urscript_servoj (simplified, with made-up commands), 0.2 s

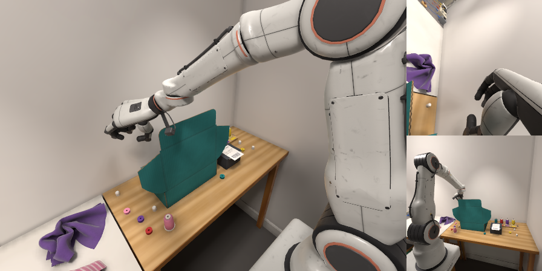R joints -5 14 108 -93 -33 63, 720 168 298, 48 1 -88, 46 85 26, 23, tips 24 35 155, 24 98 157, 9 61 105, -14 57 94, -30 56 84. Torso joints 562. Base. Camera 97 321 675, 66 -54 -53, -64 -77 -1
servoj([-0.0822, 0.2456, 1.8816, -1.6300, -0.5725, 1.0963])
rq_move(211)
set_thumb([0.024, 0.035, 0.155])
set_index([0.024, 0.098, 0.157])
set_middle([0.009, 0.061, 0.105])
set_ring([-0.014, 0.057, 0.094])
set_little([-0.030, 0.056, 0.084])
set_torso([0.562])
set_base([0.000, 0.000, 0.0000])

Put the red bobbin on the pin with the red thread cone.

servoj([-0.1763, 0.2338, 1.9376, -1.4120, -0.4981, 0.8987])
set_ring([-0.014, 0.057, 0.093])
